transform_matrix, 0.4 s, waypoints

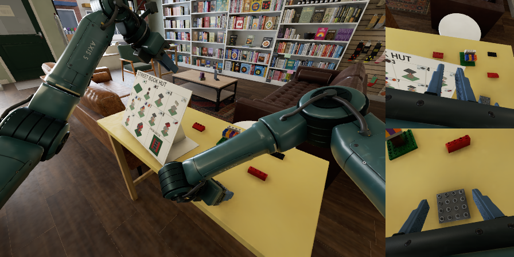R 428 -68 41, 48 -54 -70, -74 -67 0, 81. L 640 85 341, 50 -50 -71, -72 -70 -1, 22. Base. Camera 118 2 453, 84 2 -55, 3 -100 0
right matrix: 0.465 -0.745 0.479 0.428 -0.517 -0.668 -0.536 -0.068 0.719 0.001 -0.695 0.041; gripper: 0.081
left matrix: 0.488 -0.716 0.499 0.640 -0.511 -0.698 -0.502 0.085 0.708 -0.010 -0.706 0.341; gripper: 0.022
base: 0.000 0.000 0.000

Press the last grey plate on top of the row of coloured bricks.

right matrix: 0.461 -0.750 0.474 0.429 -0.521 -0.661 -0.540 -0.068 0.718 0.002 -0.696 0.017
